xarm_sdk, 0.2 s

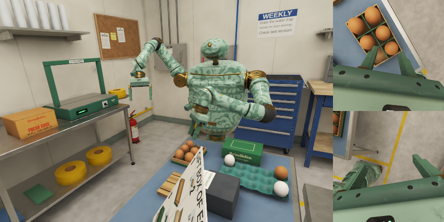R 436 -365 247, 30 15 -94, 43 -90 0, 110. L 513 -8 100, 23 -27 -94, -75 -66 0, 50. Base. Camera 1289 284 501, -83 -46 -31, -47 88 -6
right.set_servo_cartesian([435.9, -364.6, 246.5, -179.7, -19.5, 25.3])
right.set_gripper_position(850)
left.set_servo_cartesian([512.8, -8.4, 100.3, 179.7, -20.8, -48.9])
left.set_gripper_position(387)
base.move(0.0, 0.0, 0.0)

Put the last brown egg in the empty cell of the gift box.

right.set_servo_cartesian([435.7, -364.3, 246.6, -179.7, -19.5, 25.3])
left.set_servo_cartesian([522.3, 43.0, 118.5, 179.6, -20.2, -40.5])
base.move(0.0, -0.1, 0.0)
